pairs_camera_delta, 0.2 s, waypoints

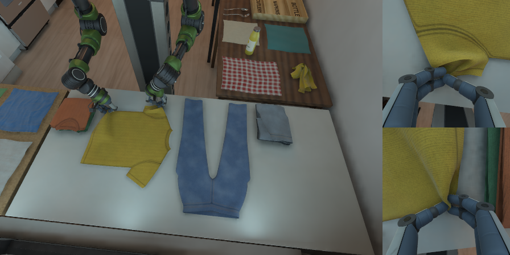R -427 -85 970, -4 48 88, -98 -18 6, 0, tips 0 -5 136, 12 10 141, -12 9 140. L -181 -123 1000, -3 48 88, -100 -2 -3, 0, tips 0 3 135, 12 -9 140, -12 -8 140. Base. Camera 838, 3 -48 -88

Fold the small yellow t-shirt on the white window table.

R: position x=+6 y=+1 z=+0 rotation rx=-0.7 ry=+0.0 rz=-0.1 grip=+2 thumb thumb_x=+0 thumb_y=-6 thumb_z=+6 index index_x=+0 index_y=+1 index_z=+3 middle middle_x=+0 middle_y=+2 middle_z=+4 | L: position x=+0 y=+0 z=+0 grip=+2 thumb thumb_x=+0 thumb_y=+7 thumb_z=+8 index index_x=+0 index_y=-2 index_z=+4 middle middle_x=+0 middle_y=-2 middle_z=+4 | base forward=+0 left=+0 turn_left=+0.0
